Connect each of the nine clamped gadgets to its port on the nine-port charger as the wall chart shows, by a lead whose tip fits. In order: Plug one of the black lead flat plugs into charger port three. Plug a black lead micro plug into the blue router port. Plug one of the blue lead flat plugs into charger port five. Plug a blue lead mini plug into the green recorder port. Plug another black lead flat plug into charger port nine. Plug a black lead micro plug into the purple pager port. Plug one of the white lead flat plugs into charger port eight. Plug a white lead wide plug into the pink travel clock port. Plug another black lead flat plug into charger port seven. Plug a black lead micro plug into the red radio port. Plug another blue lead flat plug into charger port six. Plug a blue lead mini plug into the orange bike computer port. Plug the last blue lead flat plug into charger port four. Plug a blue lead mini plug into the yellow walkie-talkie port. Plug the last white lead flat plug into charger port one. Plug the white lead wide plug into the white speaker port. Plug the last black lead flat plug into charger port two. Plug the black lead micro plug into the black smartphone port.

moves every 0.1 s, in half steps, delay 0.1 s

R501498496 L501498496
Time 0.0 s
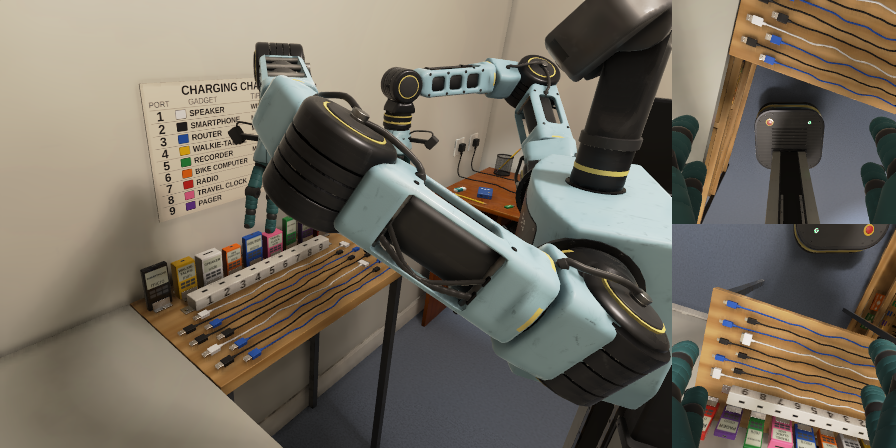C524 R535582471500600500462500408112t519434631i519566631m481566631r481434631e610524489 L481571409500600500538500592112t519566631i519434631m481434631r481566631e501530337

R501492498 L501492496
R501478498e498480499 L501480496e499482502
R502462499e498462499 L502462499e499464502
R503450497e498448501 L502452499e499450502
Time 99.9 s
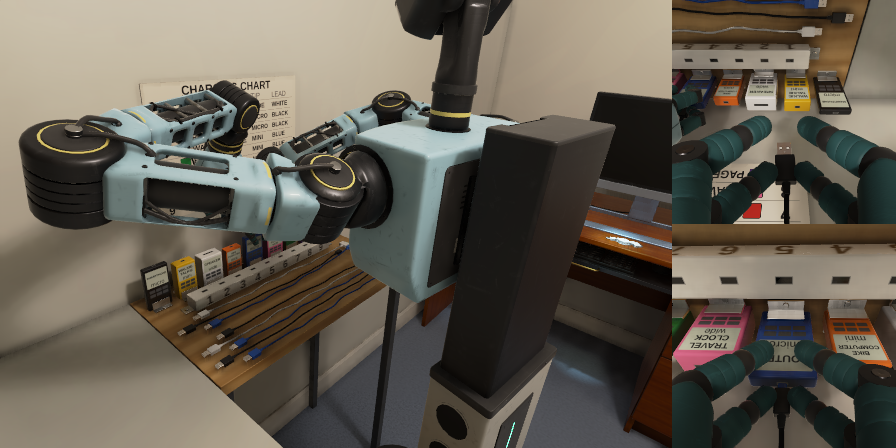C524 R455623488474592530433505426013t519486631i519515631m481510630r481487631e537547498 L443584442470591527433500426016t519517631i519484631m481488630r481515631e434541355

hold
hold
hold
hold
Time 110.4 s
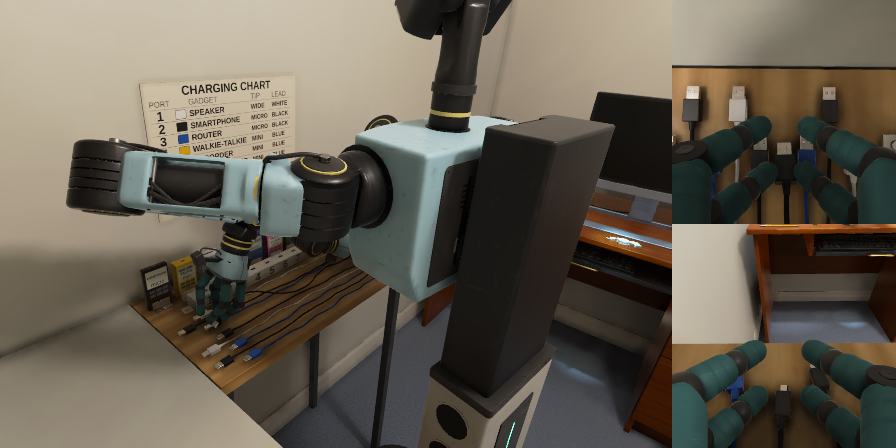C524 R523640511560541569575501434023t519481631i519520631m481520631r481480631e535560496 L445636422472590468425500566016t519517631i519484631m481488630r481515631e430551379

R488476490500532500500
R488478490500532500500
R492486491500522500500
hold
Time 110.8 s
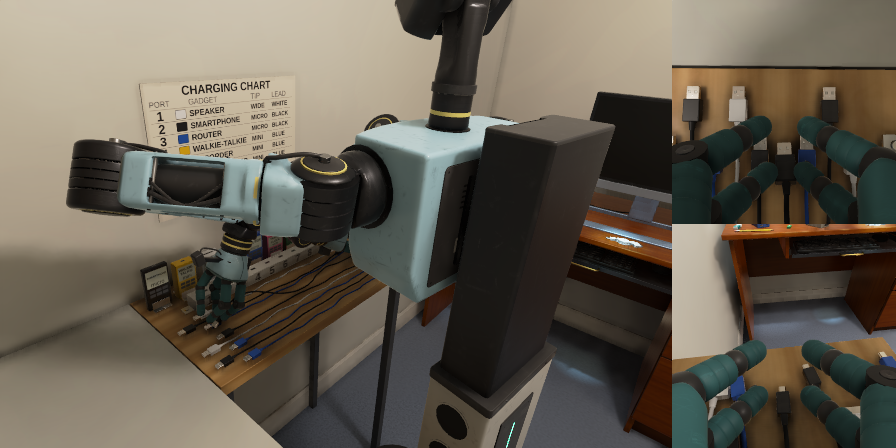C524 R521636509570541559564500423023t519481631i519520631m481520631r481480631e535560496 L445636422472590468425500566016t519517631i519484631m481488630r481515631e430551379

R502498499
hold
hold
hold
R504508501500484500500t500505500i500495500m500496500r500505500
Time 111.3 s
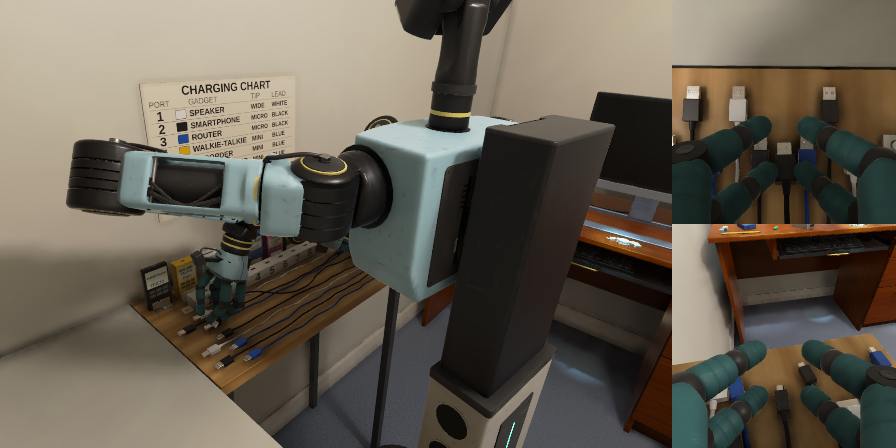C524 R521635509573541555560500420023t519481631i519520631m481520631r481480631e535561495 L445635422472590468425500566016t519517631i519484631m481488630r481515631e430551379

R506518502500472500500e495492494
R506524502500472500500m500496500
R504526501t500503499i500496499m500497499r500504499
R502528501t500501500i500499500m500498500r500501500
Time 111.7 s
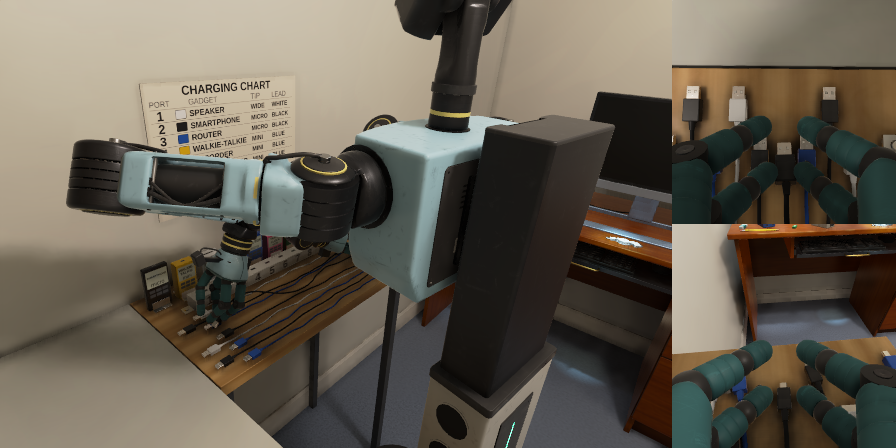C524 R521637509566540564569500428015t519485631i519516631m481517631r481484631e534560495 L445636422472590468425500566016t519517631i519484631m481488630r481515631e430551379

R504528501t500499500
Rt500499500
R502508499
R502504499
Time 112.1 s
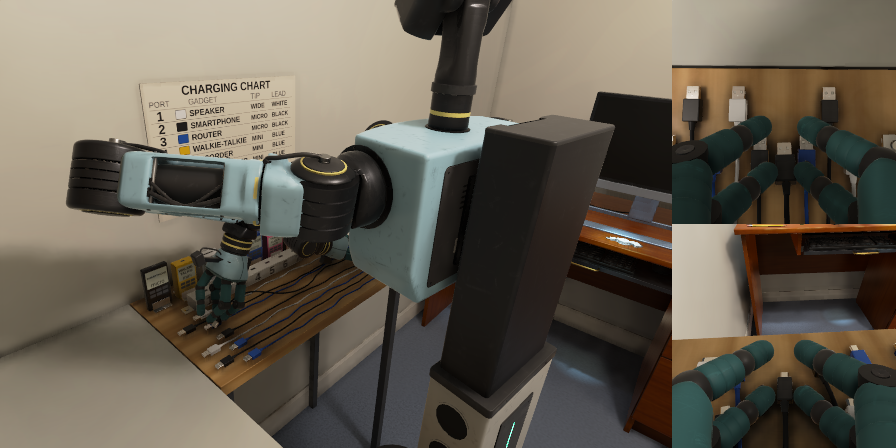C524 R521642510565540565571500429013t519485631i519515631m481515631r481486631e534564494 L445635422472590468425500566016t519517631i519484631m481488630r481515631e430551379

L502498501
Rm500500501
hold
Rm500492499r500508499
Rm500484493r500516493
hold
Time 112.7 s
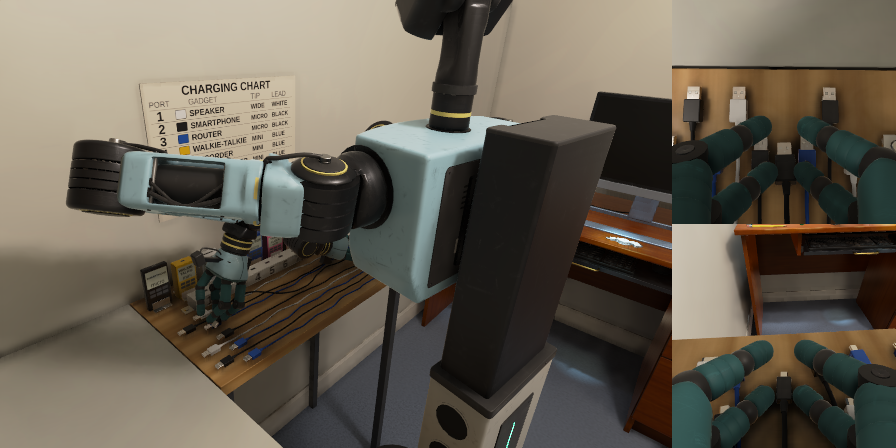C524 R521642509565540565571500430014t519485631i519515631m481514631r481485631e534564494 L445635422472590468425500566016t519517631i519484631m481488630r481515631e430551379

Rm500486493r500511495
Rm499486494
Rm499487494r500509496
Rm499487495
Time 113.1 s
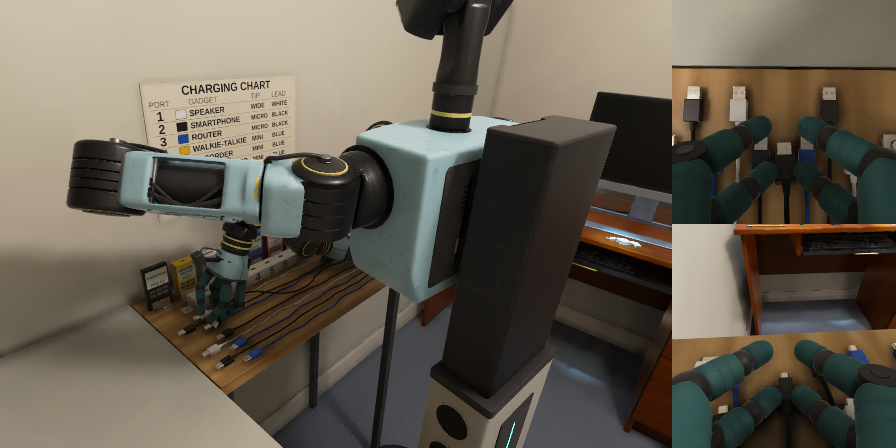C524 R521642509565540565571500430014t519485631i519515631m481514630r481490630e534564494 L445635422472590468425500566016t519517631i519484631m481488630r481515631e430551379

Rm498487495
Rm498488495
Rm498488495
Rm498489495
Rm498489496
Rm497489496r501509496
Rm497490496r501509496
R500502500499500504500m497490496r501508496
R501490498499504510500m497490496r501508496
R501474498499510516500m496491497r501508497
R503462497500516523500m496490496r501510496
R506458495498520529500m496490496r501510496
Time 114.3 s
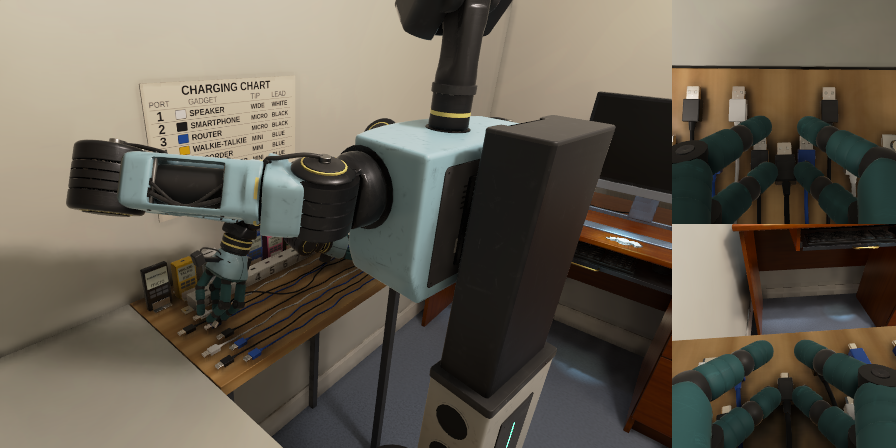C524 R521640509564543564570502428014t519485631i519515631m481514630r481490629e535562495 L445635422472590468425500566016t519517631i519484631m481488630r481515631e430551379

R506458495499522531500m496490496r501510496 L502498499500500500500
R505462497500522529500m495490496r502510496
R503474497500516521500m495490496r502510496
R502486499m495490496r502510496
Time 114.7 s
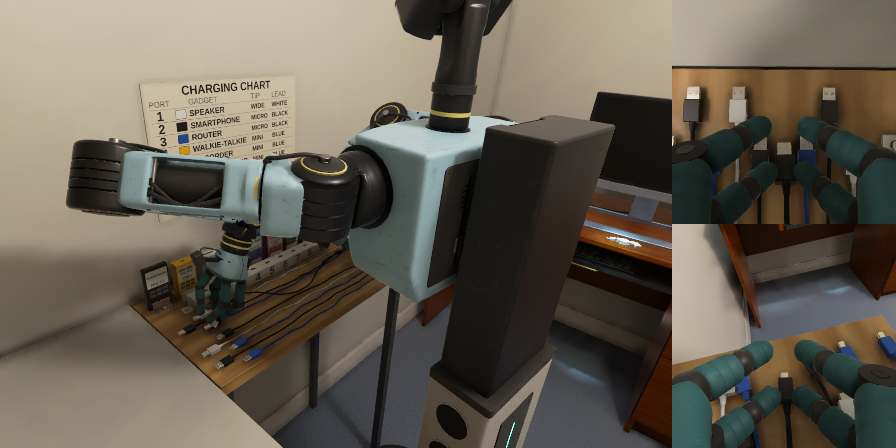C524 R521633508562555556559514421014t519485631i519515631m481514630r481490630e539553501 L445635422472590468425500566016t519517631i519484631m481488630r481515631e430551379

hold
hold
hold
R492484485499510512500 L504482499508488500500
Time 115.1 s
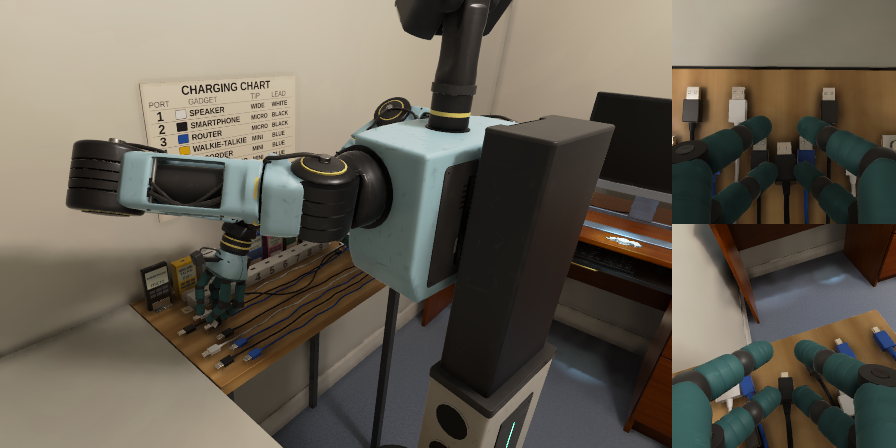C524 R521632508562557554556516418014t519485631i519515631m481514630r481490630e541551503 L445635422472591468425500566016t519517631i519484631m481488630r481515631e430551379

R479468471497520526500e510470507 L508466500514476502500
R470456460496526536500e512460508 L508454500520468502500
R467454457497528539500 L509454498520466502500
R465454455497528539500 L508454502522466502500
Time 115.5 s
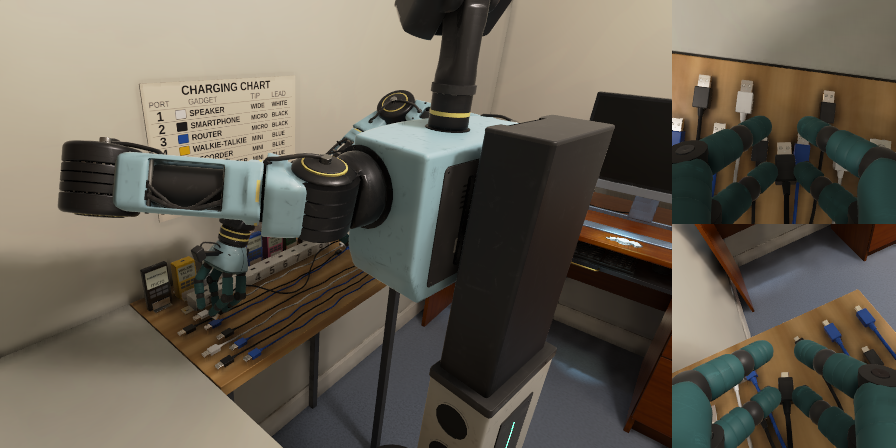C524 R517627503558567546544522413014t519485631i519515631m481514630r481490630e542547504 L446630422475593473417494555016t519517631i519484631m481488630r481515631e430549374

R465456456497528539500 L508454502522466502500
R465456455495528538500 L507454506522466502500
R465458456495528538500 L507454506521466500500
R463458454495528538500 L504454507521466500500
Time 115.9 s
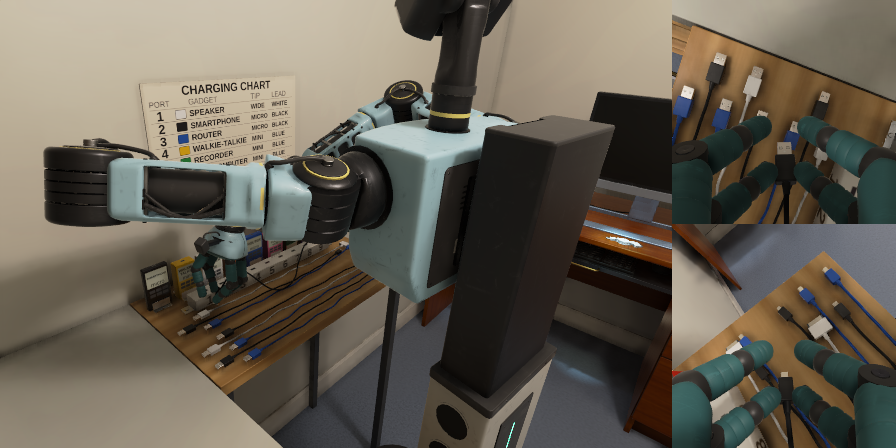C524 R510620495547580536522529407014t519485631i519515631m481514630r481490630e545542505 L447622423479596481407487536016t519517631i519484631m481488630r481515631e431548366

R461460455497528539500 L504456507522466502500
R459462453495528538500e508476500 L504456509522466502500
R459464453495528538500 L503456511522466502500
R458466452495528538500 L502456513520466502500
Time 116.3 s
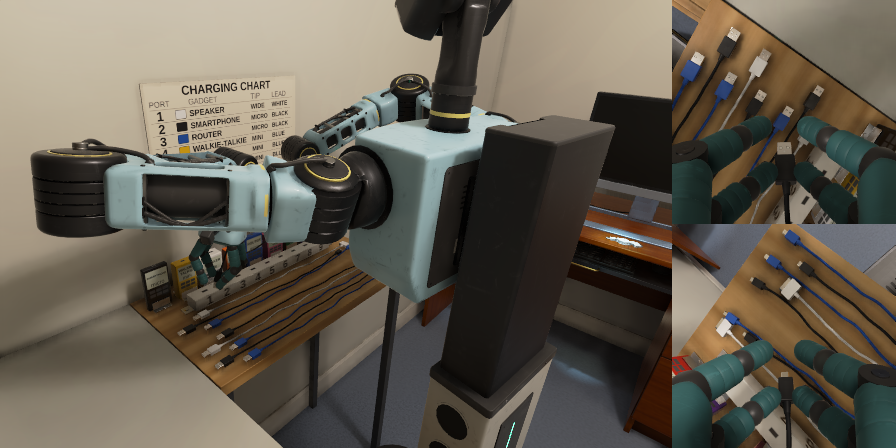C524 R501612486531591527497529404014t519485631i519515631m481514630r481490630e548536506 L447613425482598491402483511016t519517631i519484631m481488630r481515631e432547358

R455470454497530539500 L502456515520464502500
R451474453497528539500 L501458517522466502500
R447480453495528540500 L499458518523466500500
R443488459495528540500e491492489 L497458518522466502500
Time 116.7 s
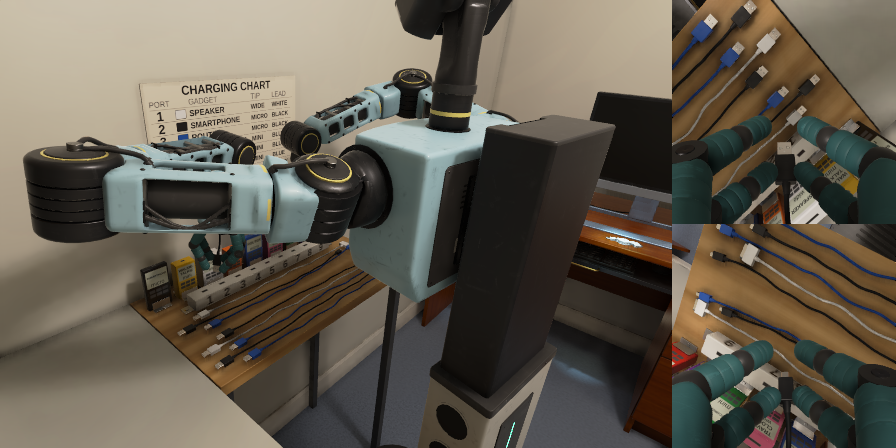C524 R492608478513597522474524407014t519485631i519515631m481514630r481490630e547534505 L447606428482598500402482488016t519517631i519484631m481488630r481515631e433546355

R439494468495528540500 L496458520522466502500
R432498482497528539500 L498458520522466502500
R430500496497526539500 L498460522522466502500
R432502514497526541500 L498460522522466502500e503486497
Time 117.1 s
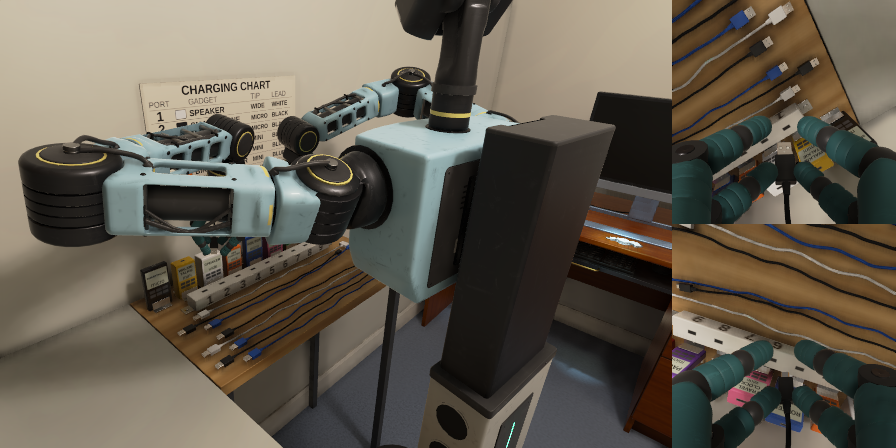C524 R481607473496598519456516412014t519485631i519515631m481514630r481490630e546533503 L446600431480598508407484468016t519517631i519484631m481488630r481515631e434546354

R436504527497526541500 L495462524522466502500
R441506539497528541500 L497462524523466500500
R443512546497526539500 L497462524523466500500
R439526553498520529500e496524505 L497462524522466502500
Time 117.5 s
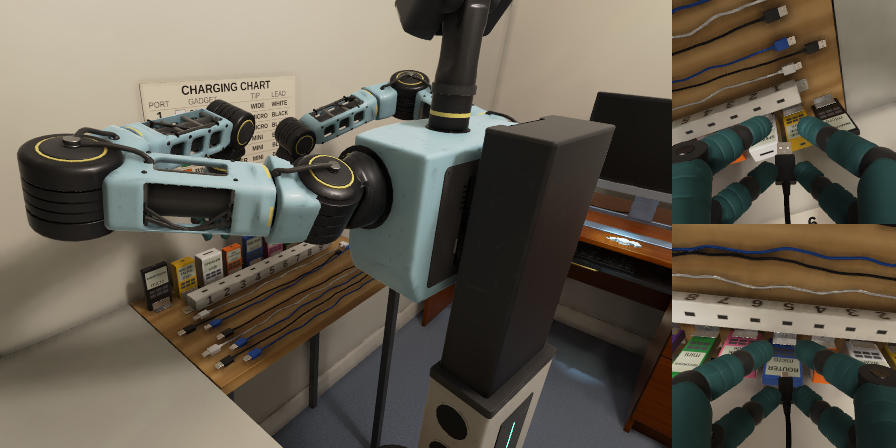C524 R469608478477595519440502420014t519485631i519515631m481514630r481490630e546535504 L445593435477596517416489448016t519517631i519484631m481488630r481515631e434544353

R438542557499510516500e483534495 L495462524522466502500
R449552548 L495462526522466502500
R465550534501500504500 L493466525520468502500
R484534518 L497474518514478502500
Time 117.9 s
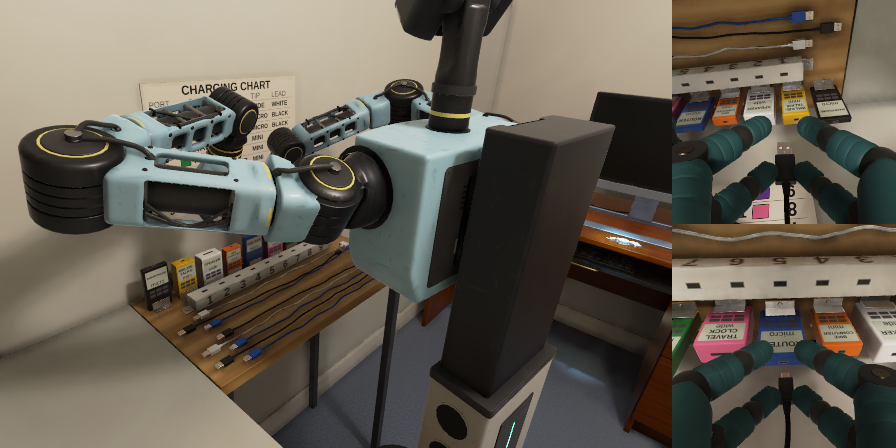C524 R458616487469593520435495425014t519485631i519515631m481514630r481490630e543542503 L443586441471592525430497428016t519517631i519484631m481488630r481515631e434541355

L502486509508488500500
hold
L504498499502500501500
L502500499
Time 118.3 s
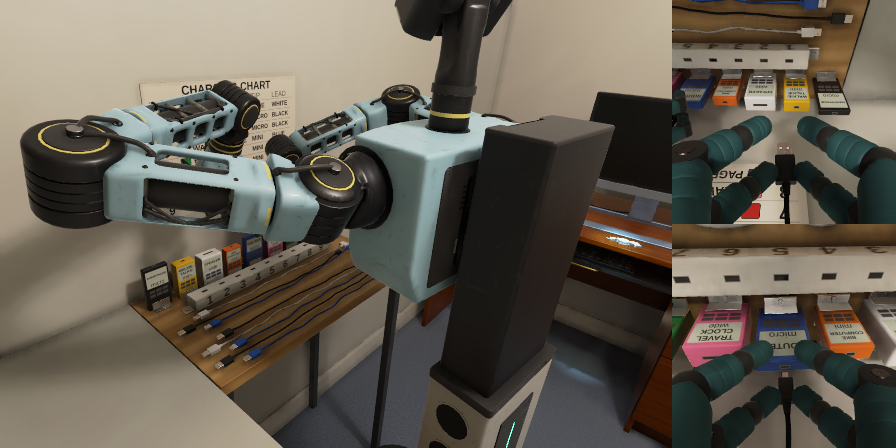C524 R457618488468593521435494424014t519485631i519515631m481514630r481490630e543543503 L443584442470591527434500425016t519517631i519484631m481488630r481515631e434541356

hold
R502502501
R502506501502498501500
R502512501502496501500
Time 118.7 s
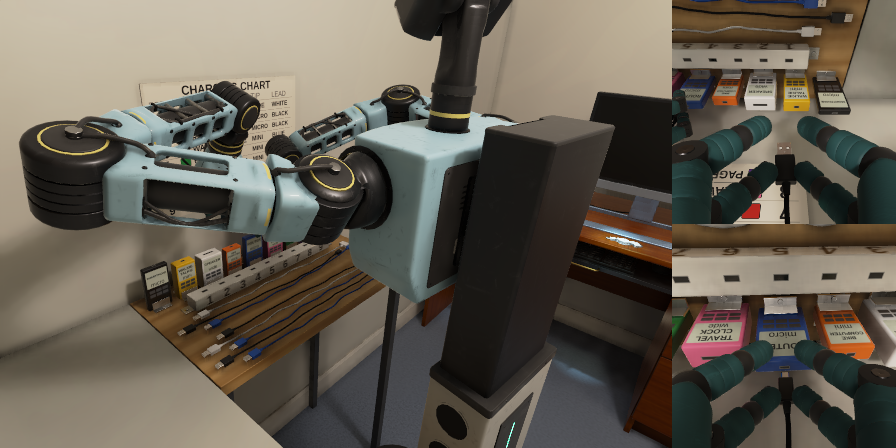C524 R457618488468593521435495424014t519485631i519515631m481514630r481490630e543543503 L443584442470591527434500425016t519517631i519484631m481488630r481515631e434541355

R499512502
R499510504
R496506505
R496506505
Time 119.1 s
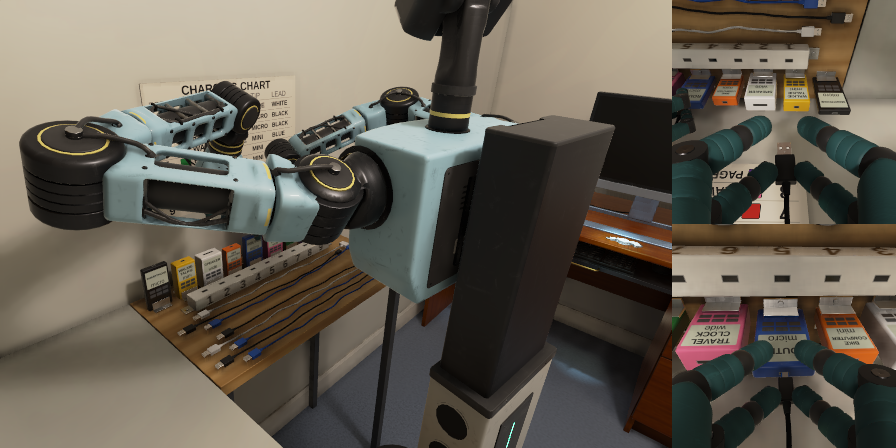C524 R456620489468592521436495423014t519485631i519515631m481514630r481490630e542545503 L443584442470591527434500425016t519517631i519484631m481488630r481515631e434541355

R499506502
R504506499
hold
hold
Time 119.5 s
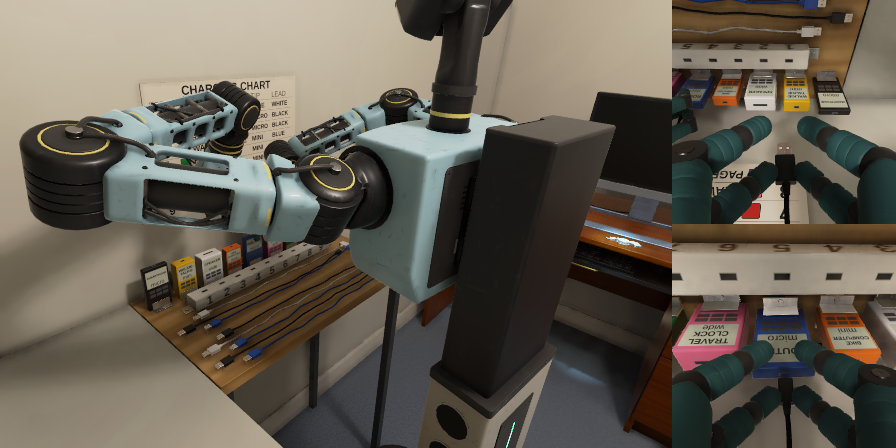C524 R456621489468592521436495423014t519485631i519515631m481513630r481490630e542545503 L443584442469591527434500425016t519517631i519484631m481488630r481515631e434541355

hold
R503504503499484502500
R505506506501474502500
R503506503501488502500
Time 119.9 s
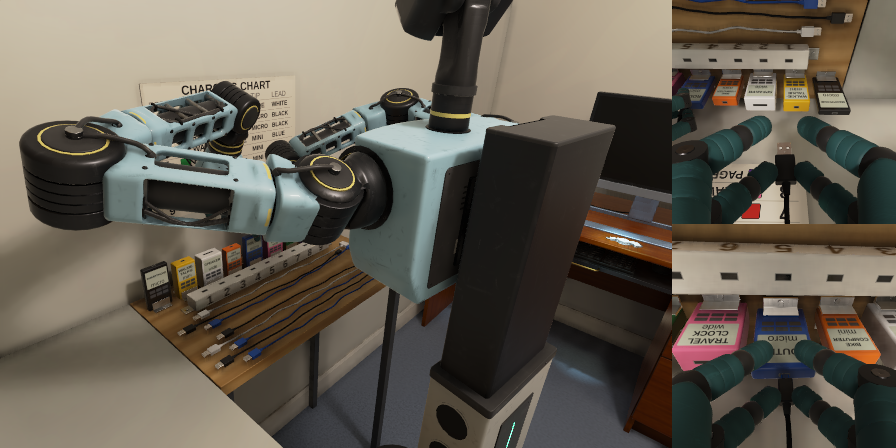C524 R456621489466592520440495420014t519485631i519515631m481513630r481490630e542545503 L443584442470591527434500425016t519517631i519484631m481488630r481515631e434541355

R502506499502514501500
R498506493500536500500e474498476
R496506493500540500500
R499506498500516500500
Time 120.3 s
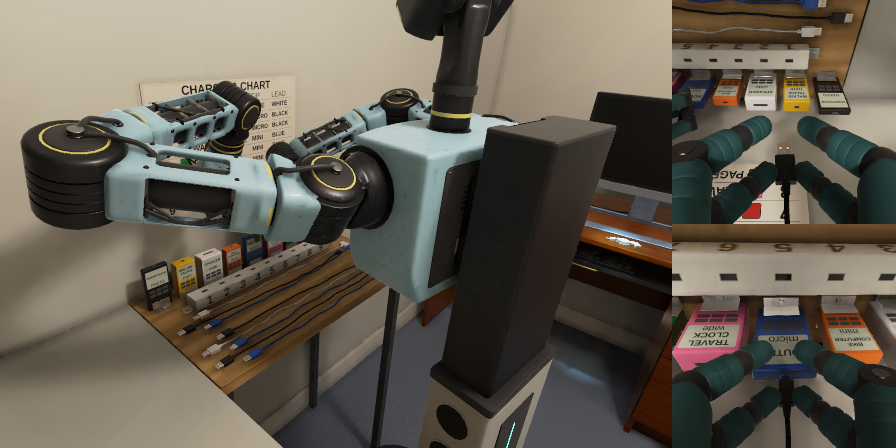C524 R456622489467592523434495425014t519485631i519515631m481513630r481490630e542546503 L443584442469591527434500425016t519517631i519484631m481488630r481515631e434541355

R506506502500488500500
R507504506500480500500
R506502502498486499500
hold
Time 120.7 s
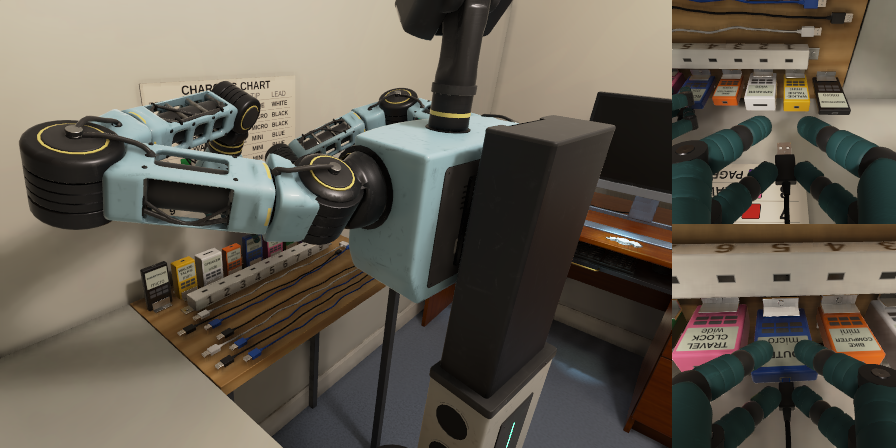C524 R456622489466591523436495424014t519485631i519515631m481513630r481490630e542545503 L443584442469591527434500425016t519517631i519484631m481488630r481515631e434541356

hold
R502502501
hold
hold
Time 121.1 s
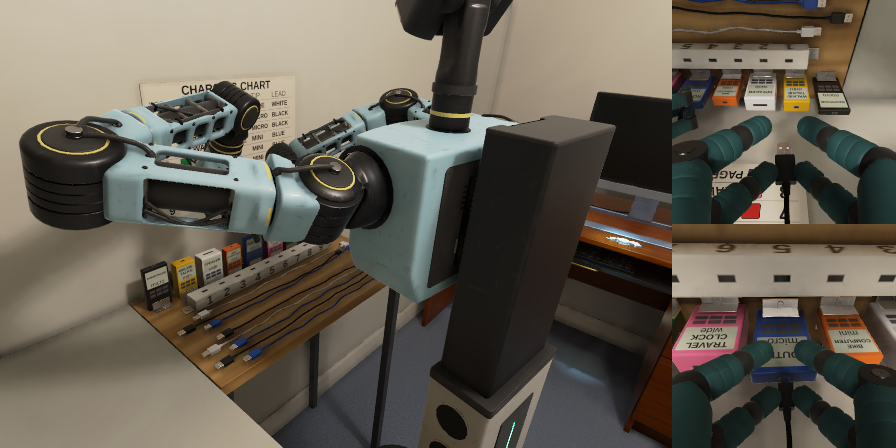C524 R456622489466592522436495423014t519485631i519515631m481513630r481490630e542546503 L443584442470591527434500425016t519517631i519484631m481488630r481515631e434541355

R502498501
R502496501
hold
R504496501
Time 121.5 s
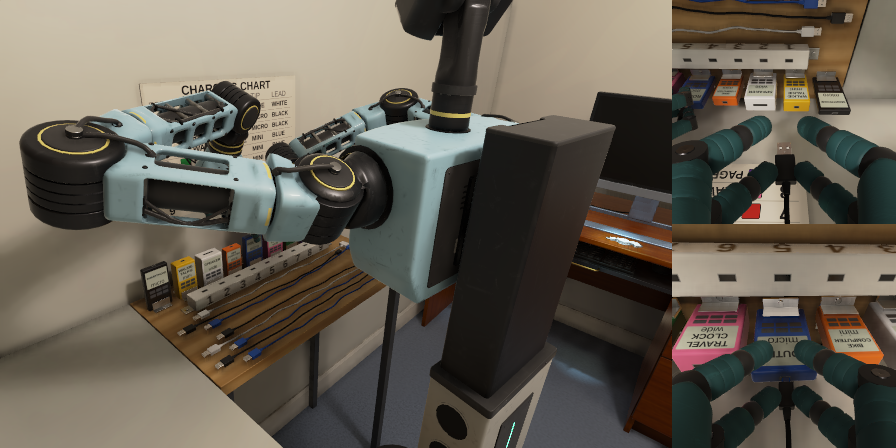C524 R456622489466592521436495423014t519485631i519515631m481513630r481490630e542546503 L443584442470591527434500425016t519517631i519484631m481488630r481515631e434541355

hold
hold
hold
hold
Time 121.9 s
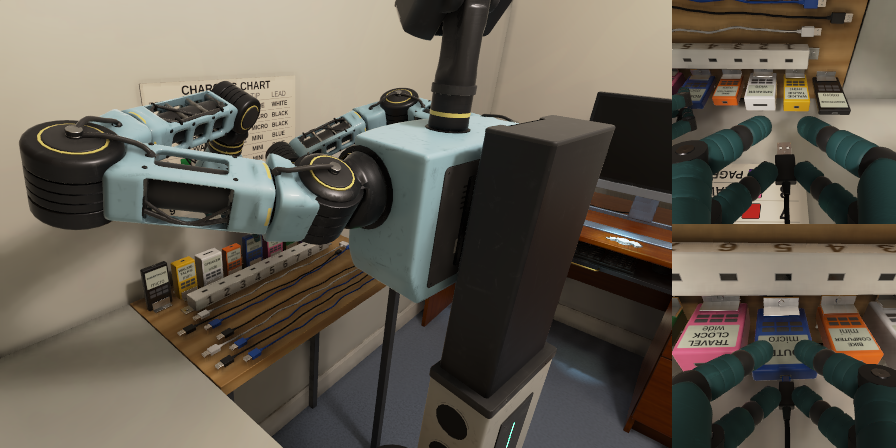C524 R456622489466592521436495423014t519485631i519515631m481513630r481490630e542545503 L443584442470591527434500425016t519517631i519484631m481488630r481515631e434541355

hold
hold
R504500501
hold
hold
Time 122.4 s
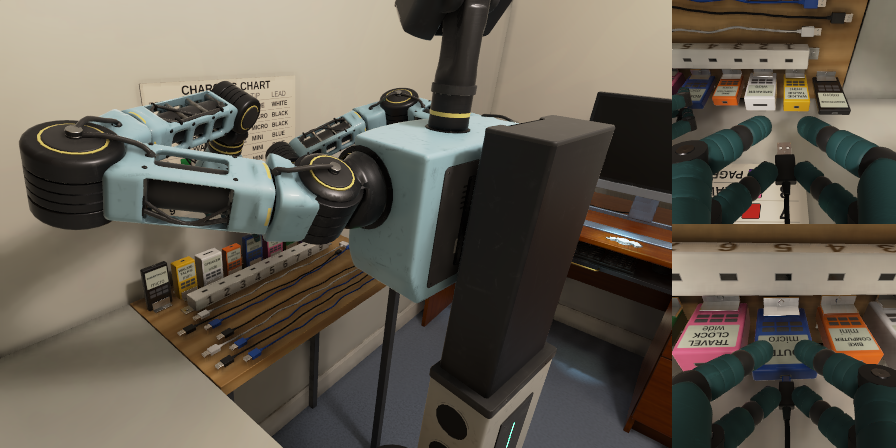C524 R456622489466592521436495423014t519485631i519515631m481513630r481490630e542545503 L443584442470591527434500425016t519517631i519484631m481488630r481515631e434541355

hold
R504502501
R504506501
hold
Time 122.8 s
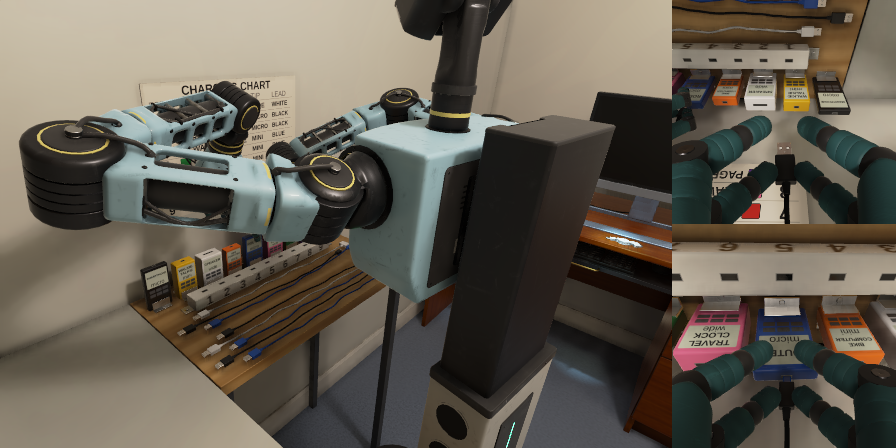C524 R456622490466592521436495423014t519485631i519515631m481513630r481490630e542545504 L443584442470591527434500425016t519517631i519484631m481488630r481515631e434541355

hold
hold
hold
hold
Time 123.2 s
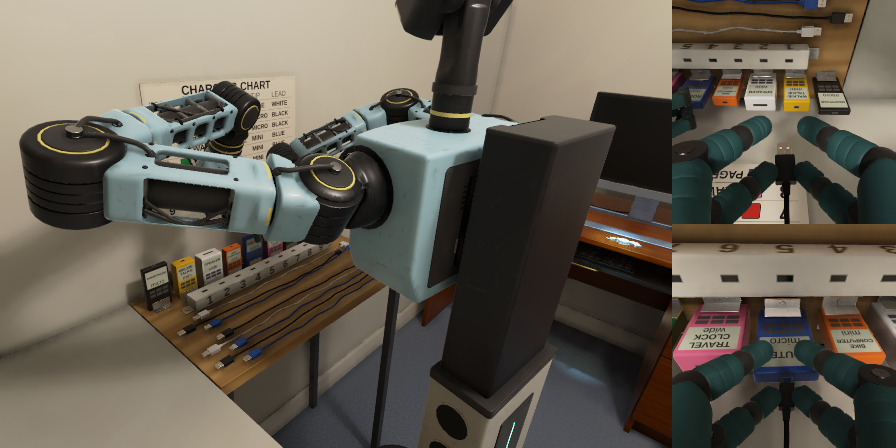C524 R456622490466592522436495423014t519485631i519515631m481513630r481490630e542546504 L443584442469591527434500425016t519517631i519484631m481488630r481515631e434541355

Rm500486495
Rm500484493
hold
Rm500485493
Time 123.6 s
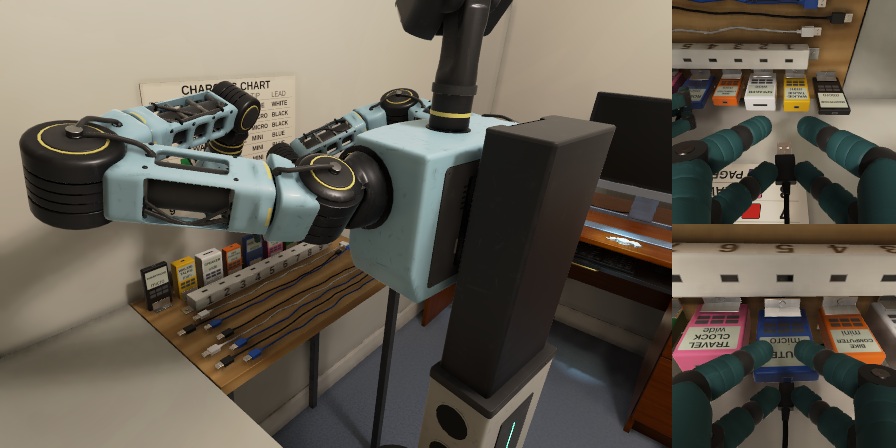C524 R456622490466592522436495423014t519485631i519515631m481512630r481489630e542546504 L443584442469591527434500425016t519517631i519484631m481488630r481515631e434541355

Rm500486494r500512495
Rm500487494
hold
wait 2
R501502498
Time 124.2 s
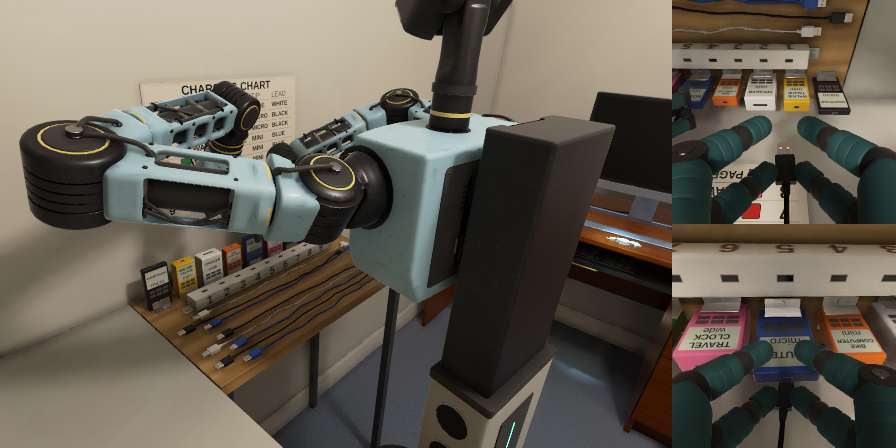C524 R456622490466592522436495423014t519485631i519515631m481512629r481489630e542546504 L443584442469591527434500425016t519517631i519484631m481488630r481515631e434541355

R499502496
hold
hold
R501506498
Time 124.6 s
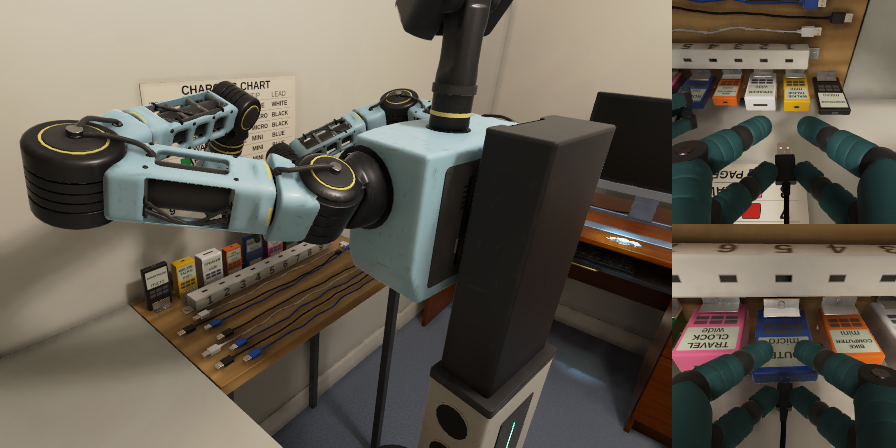C524 R456622489466592522436495423014t519485631i519515631m481512629r481489630e542546503 L443584442469591527434500425016t519517631i519484631m481488630r481515631e434541355

R501508498
hold
hold
hold
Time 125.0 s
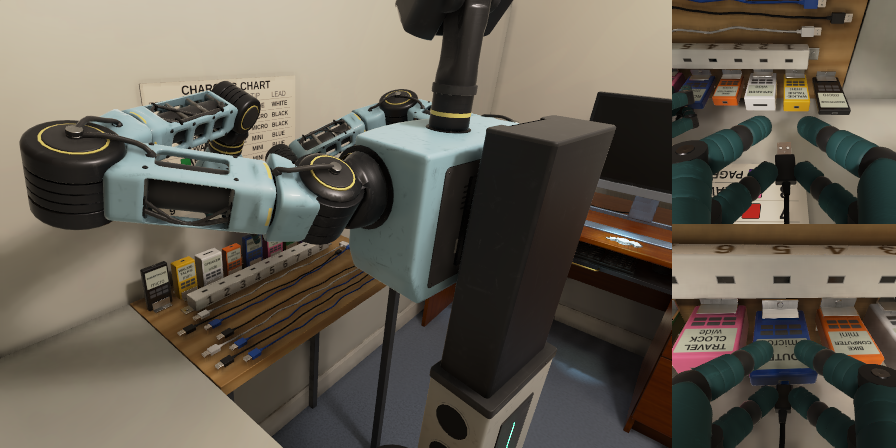C524 R456623489466592522436495423014t519485631i519515631m481511628r481488631e542546503 L443584442469591527434500425016t519517631i519484631m481488630r481515631e434541355

hold
R502504501
hold
hold
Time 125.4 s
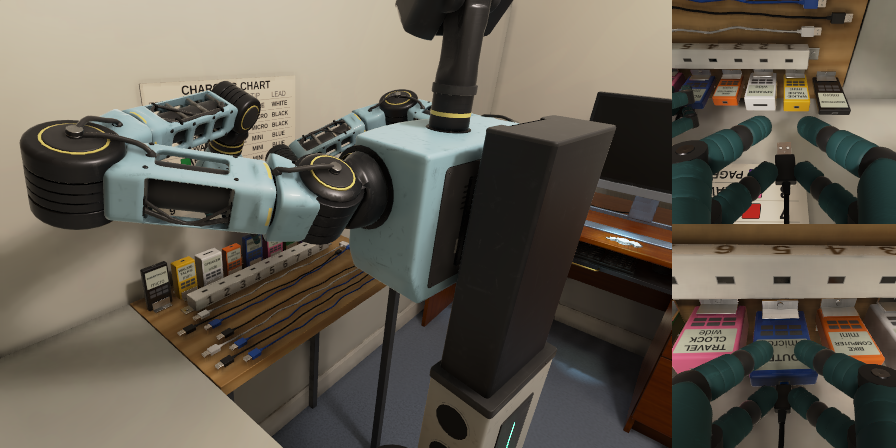C524 R456623489466592522436495423014t519485631i519515631m481510628r481488631e542546503 L443584442469591527434500425016t519517631i519484631m481488630r481515631e434541355

hold
hold
hold
hold
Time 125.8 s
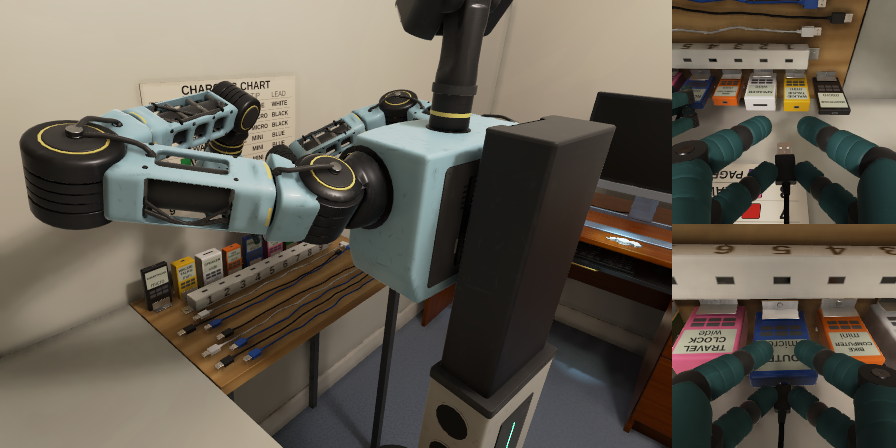C524 R456623489466592522436495423014t519485631i519515631m481510628r481488631e542546503 L443584442469591527434500425016t519517631i519484631m481488630r481515631e434541355

R501502498
R499502496
hold
R502504501
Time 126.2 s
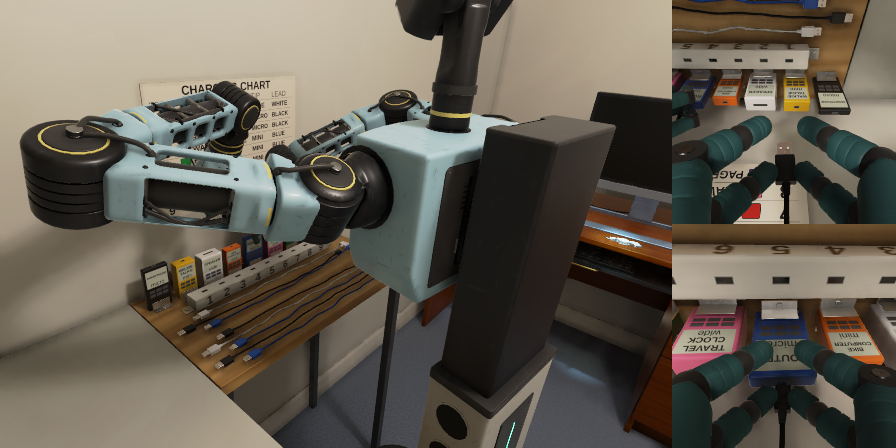C524 R456623489466592522436495423014t519485631i519515631m481510628r481487631e541546503 L443584442469591527434500425016t519517631i519484631m481488630r481515631e434541355

R505504504
hold
hold
R501504498
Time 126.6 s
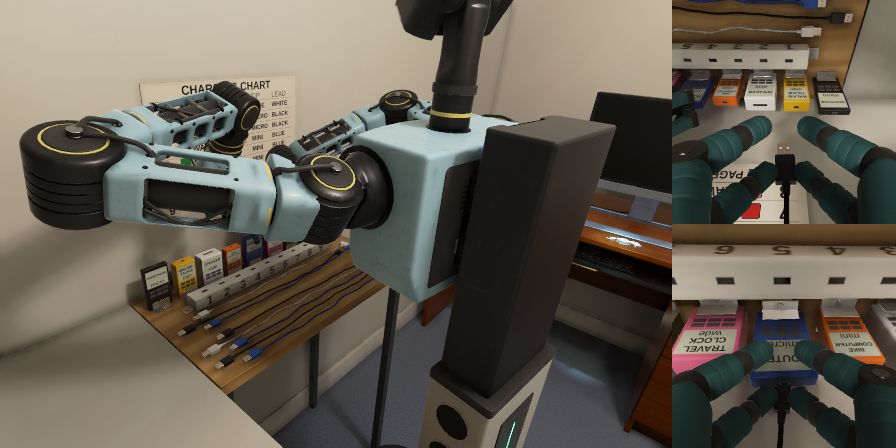C524 R456623489466592522436495423014t519485631i519515631m481510628r481487631e542546503 L443584442469591527434500425016t519517631i519484631m481488630r481515631e434541355

R499504498
R499504496
R501504498
R502504501
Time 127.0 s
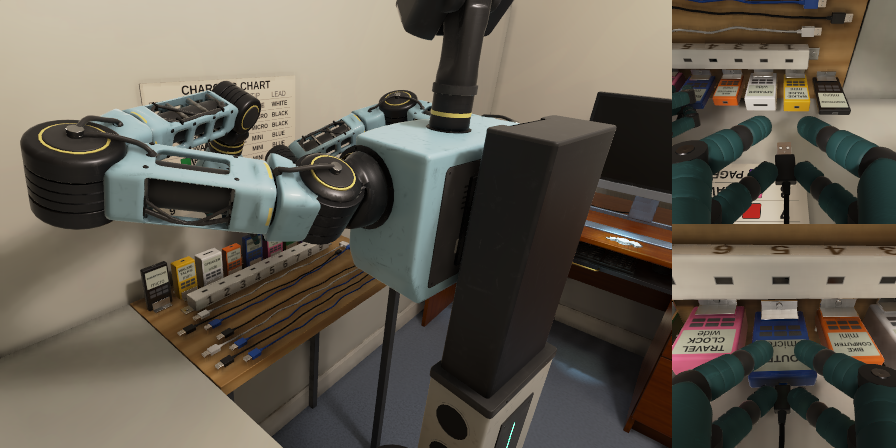C524 R456623489466592522436495423014t519485631i519515631m481510628r481487631e541547503 L443584442469591527434500425016t519517631i519484631m481488630r481515631e434541355

hold
hold
hold
R503506503500484500500
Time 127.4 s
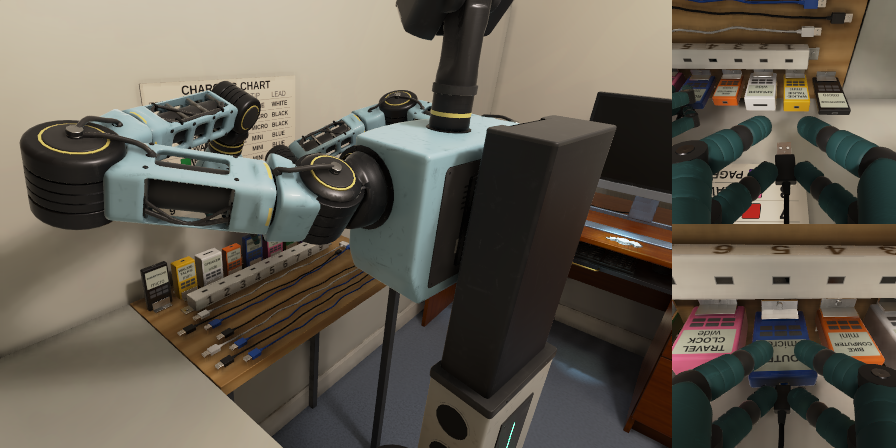C524 R456623489466592522436495423014t519485631i519515631m481510628r481487631e542547503 L443584442469591527434500425016t519517631i519484631m481488630r481515631e434541355

R505506506500474500500
R503508503500488500500
R499508498498514499500e487500488
R496508493499536498500
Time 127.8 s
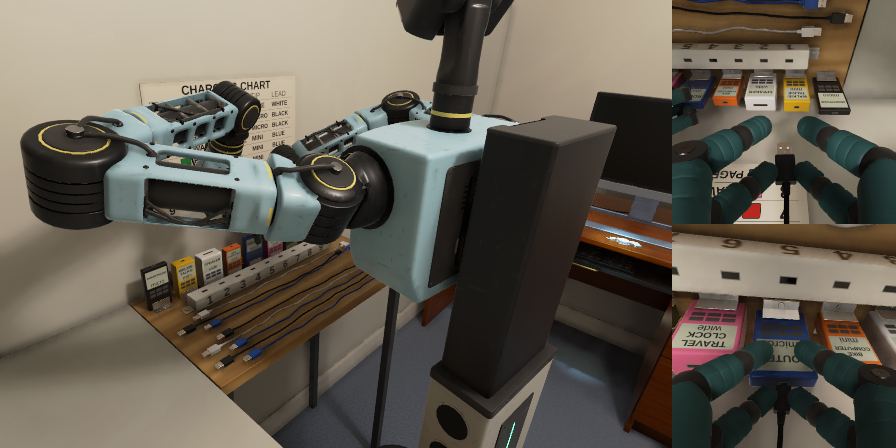C524 R456623489464591519443495418014t519485631i519515631m481510628r481488631e543547504 L443584442469591527434500425016t519517631i519484631m481488630r481515631e434541355

R496508493499538498500
R499508496499514498500
R503506503500488500500
R505506504500480500500
